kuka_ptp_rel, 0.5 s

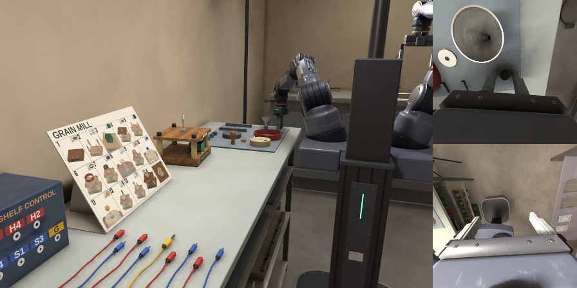R joints -7 9 16 84 -21 95 23, 403 -190 399, 0 0 -100, 0 -100 0, 110. L joints 9 67 -38 48 18 63 50, 610 432 24, 0 0 -100, 99 -17 0, 36. Torso joints 590. Base. Camera -1413 76 474, 90 33 -27, 35 -94 0

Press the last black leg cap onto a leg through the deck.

L: PTP_REL {A1 -0.17, A2 -0.43, A3 -0.07, A4 0.28, A5 -0.08, A6 0.18, A7 -0.05}
L: GRIP(9.0)
